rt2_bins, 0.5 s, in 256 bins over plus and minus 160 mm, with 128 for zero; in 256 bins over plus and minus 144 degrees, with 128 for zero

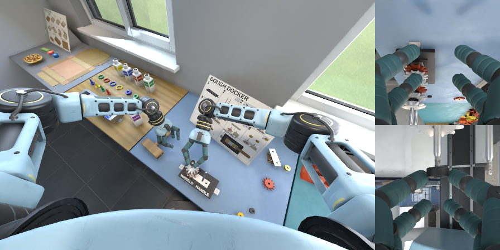R 296 -4 197, -82 24 -51, -28 -96 0, 19, tips 18 -17 131, 19 18 132, -19 15 130, -19 -15 130. L 423 100 121, -21 -37 -91, 86 -50 1, 35, tips 18 25 132, 19 -26 131, -19 -26 131, -19 26 131. Base. Camera 126 5 704, 56 4 -83, 6 -100 0

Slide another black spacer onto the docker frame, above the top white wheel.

0 128 128 107 128 128 128 248 128 128 128 128 128 128 128 128 128 128 128 128 128 128 128 128 128 128 175 128 128 128 128 128 128 128 128 128 128 128 128 128 128 128
